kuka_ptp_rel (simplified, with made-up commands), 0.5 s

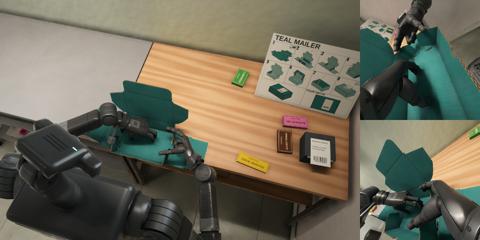R joints -10 29 -8 113 93 -39 18, 369 -99 870, -2 98 -18, 100 1 -6, 96, tips 15 -10 124, 24 104 124, 7 105 125, -10 40 66, -22 39 59. L joints 37 29 -55 106 58 -66 -20, 385 18 796, 1 -1 -100, -24 97 -1, 79, tips 15 3 124, 24 -92 125, 6 -91 125, -10 -41 65, -22 -39 59. Torso joints 296. Base. Camera -88 -335 1969, 45 16 -88, 28 -96 -4

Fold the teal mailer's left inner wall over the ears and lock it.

R: PTP_REL {A1 -2.00, A2 -3.68, A3 1.94, A4 -2.36, A5 6.06, A6 -1.22, A7 -13.58}
R: SET_thumb({thumb_x -1.3, thumb_y -0.7, thumb_z 0.0})
L: PTP_REL {A1 0.03, A2 -0.03, A3 0.00, A4 -0.08, A5 0.04, A6 -0.01, A7 -0.03}
L: GRIP(77.0)
